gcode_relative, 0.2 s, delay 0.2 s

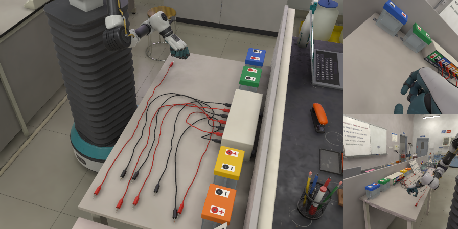R 181 -440 66, -3 -7 -100, 18 -98 6, 10, tips 18 29 106, 18 65 108, 6 44 74, -10 40 66, -21 39 60. Base. Camera -944 -1387 1019, 55 49 -67, 67 -75 0

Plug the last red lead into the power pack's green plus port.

G91 G1 X-6.1 Y13.2 Z-15.7 A1.1 B-0.7 C3.5 S10.0
